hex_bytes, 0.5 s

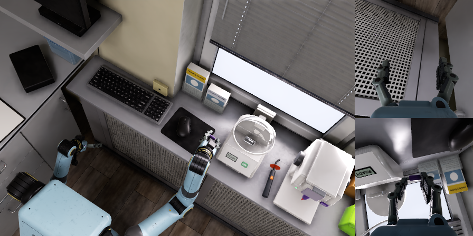R 253 1397 584, 36 57 74, -81 -20 55, 33. L -345 1752 692, 30 82 48, -94 15 32, 104. Camera 2329, 6 90 43, 100 -7 0

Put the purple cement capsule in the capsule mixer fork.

6C13CE58C79C68587AC548007FF800800800800000
